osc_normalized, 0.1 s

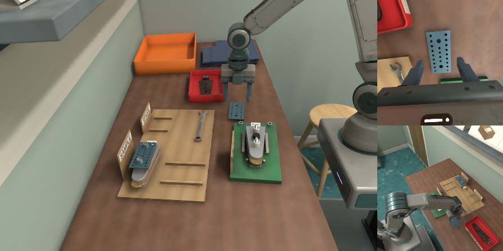R 468 -124 62, 0 0 -100, -100 8 0, 66. Base. Camera 525 822 617, 11 -81 -58, -99 -8 -7

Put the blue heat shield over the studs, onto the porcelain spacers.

[-0.002, 0.000, -0.010, 0.000, 0.000, 0.000, -0.20, 0.000, 0.000, 0.000]
